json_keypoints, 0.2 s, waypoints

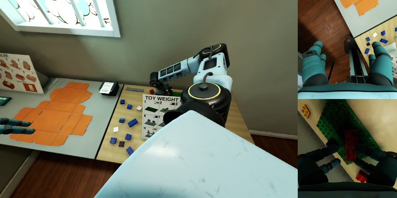R 300 -525 825, -21 -39 -90, 18 88 -43, 31, tips 19 -24 109, 19 24 109, -19 24 109, -19 -24 109. L 457 152 1143, 0 0 -100, 0 -100 0, 112, tips 19 66 131, 19 -66 131, -19 -66 131, -19 66 131. Base. Head -52 54. Camera 98 -59 1440, 36 -46 -81, -79 -62 0
{"right": {"points": [324.9, -477.7, 932.5, 295.1, -547.4, 836.0, 304.5, -501.8, 813.9], "thumb": [18.6, -24.1, 109.0], "index": [18.6, 23.6, 109.2], "middle": [-18.6, 24.1, 109.1], "ring": [-18.6, -23.8, 109.2]}, "left": {"points": [457.6, 152.0, 1263.4, 457.4, 86.3, 1143.4, 457.3, 218.0, 1143.5], "thumb": [18.6, 66.1, 131.0], "index": [18.6, -66.1, 131.1], "middle": [-18.6, -66.1, 131.1], "ring": [-18.6, 66.1, 131.0]}, "base": [0.0, 0.0, 0.000], "head": [-0.906, 0.942]}

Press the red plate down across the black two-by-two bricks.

{"right": {"points": [323.6, -478.3, 912.8, 294.2, -546.4, 815.2, 303.7, -502.4, 794.3], "thumb": [18.6, -21.7, 109.0], "index": [18.6, 21.2, 109.2], "middle": [-18.6, 21.6, 109.0], "ring": [-18.6, -21.4, 109.3]}, "left": {"points": [458.0, 152.4, 1263.2, 457.8, 86.6, 1143.2, 457.8, 218.3, 1143.2]}, "base": [0.1, -0.3, 0.000], "head": [-0.904, 0.941]}
